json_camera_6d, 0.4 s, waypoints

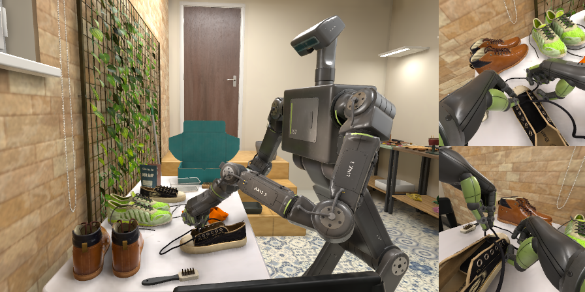R -91 290 953, -12 82 -56, -86 -37 -36, 6, tips 18 32 106, 18 62 108, 7 43 74, -10 40 66, -22 39 59. L -68 257 889, -3 91 41, 99 -1 10, 0, tips 16 -38 126, 16 -53 126, 6 -45 65, -10 -42 58, -22 -41 53. Base. Camera 467, 2 -99 -13
{"right": {"position": [-0.091, 0.290, 0.953], "rotation": [0.501, -0.441, -0.745, -0.857, -0.369, -0.359], "gripper": 0.006, "thumb": [0.018, 0.032, 0.106], "index": [0.018, 0.062, 0.108], "middle": [0.007, 0.043, 0.074], "ring": [-0.010, 0.040, 0.066], "little": [-0.022, 0.039, 0.059]}, "left": {"position": [-0.068, 0.257, 0.889], "rotation": [-0.098, -0.406, 0.908, 0.995, -0.009, 0.103], "gripper": 0.000, "thumb": [0.016, -0.038, 0.126], "index": [0.016, -0.053, 0.126], "middle": [0.006, -0.045, 0.065], "ring": [-0.010, -0.042, 0.058], "little": [-0.022, -0.041, 0.053]}, "base": [0.000, 0.000, 0.000]}

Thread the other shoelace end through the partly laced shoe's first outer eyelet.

{"right": {"position": [-0.046, 0.251, 0.948], "rotation": [0.805, -0.215, -0.553, -0.592, -0.231, -0.772], "gripper": 0.017, "thumb": [0.017, 0.024, 0.106], "index": [0.017, 0.069, 0.108], "middle": [0.007, 0.043, 0.074], "ring": [-0.010, 0.041, 0.066], "little": [-0.022, 0.039, 0.059]}, "left": {"position": [-0.065, 0.247, 0.878], "rotation": [-0.212, -0.388, 0.897, 0.975, -0.023, 0.221], "gripper": 0.000, "thumb": [0.016, -0.049, 0.123], "index": [0.018, -0.043, 0.123], "middle": [0.006, -0.045, 0.065], "ring": [-0.010, -0.042, 0.058], "little": [-0.021, -0.041, 0.052]}, "base": [0.000, 0.000, 0.000]}
